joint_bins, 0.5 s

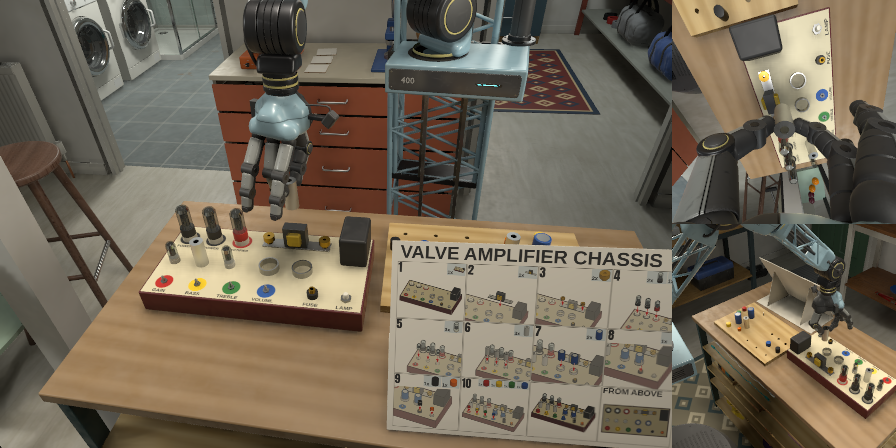R joints 41 33 33 106 -26 44 13, 689 -190 237, 6 -1 -100, 99 -12 6, 20, tips 0 -23 174, 30 94 177, 0 20 177, -30 94 176. Torso joints 559. Base. Camera 1363 160 708, -74 -29 -61, -33 94 -5

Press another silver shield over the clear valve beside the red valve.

121 153 102 78 137 145 157 9 128 128 128 128 128 128 128 128 128 128 128 128 128 128 128 128
